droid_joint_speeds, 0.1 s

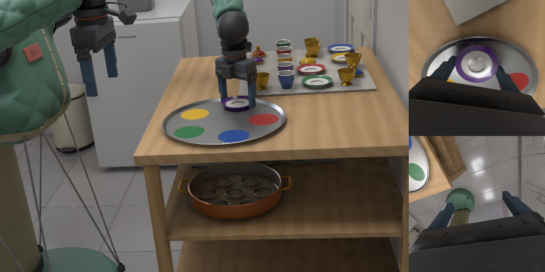R joints 106 82 -82 130 -73 107 -129, 513 -432 242, 0 0 -100, 0 -100 0, 110. L joints 111 27 -119 108 103 -66 134, 713 21 24, 0 0 -100, 87 -50 -1, 90. Torso joints 577. Base. Camera 973 -1500 594, -21 89 -40, 98 19 -9

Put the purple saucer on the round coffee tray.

[0.00, 0.00, 0.00, 0.00, 0.00, 0.00, 0.00, 0.00, -0.01, 0.00, 0.00, 0.01, -0.01, 0.01, 0.01, 0.27, 0.000, 0.000, 0.000, 0.00]
